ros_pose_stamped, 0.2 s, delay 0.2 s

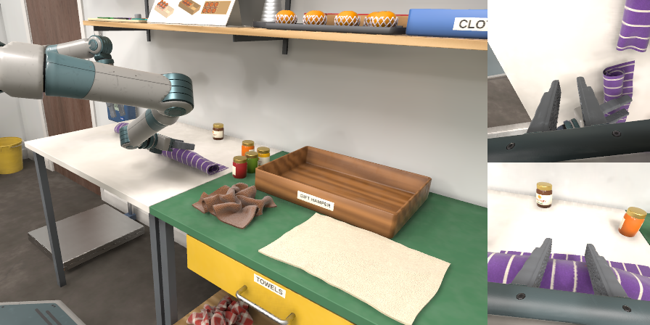R 746 -119 57, 94 -1 -34, -1 -100 0, 55. L 591 92 173, 0 -30 -95, 100 -2 0, 28. Base. Camera -195 -1180 529, 72 59 -36, 64 -77 3
right_pose: {position: {x: 0.7458, y: -0.1191, z: 0.0571}, orientation: {x: 0.817, y: -0.006, z: 0.577, w: 0.002}}
right_gripper: {position: 0.0550}
left_pose: {position: {x: 0.5913, y: 0.0924, z: 0.1734}, orientation: {x: 0.707, y: 0.691, z: -0.109, w: 0.109}}
left_gripper: {position: 0.0277}
base: {forward: 0.0000, left: 0.0000, turn_left: 0.000}

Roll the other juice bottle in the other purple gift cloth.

right_pose: {position: {x: 0.7807, y: -0.1193, z: 0.0498}, orientation: {x: 0.818, y: -0.006, z: 0.575, w: 0.001}}
left_pose: {position: {x: 0.5915, y: 0.0923, z: 0.1734}, orientation: {x: 0.707, y: 0.691, z: -0.109, w: 0.109}}
base: {forward: -0.0001, left: 0.0000, turn_left: 0.000}
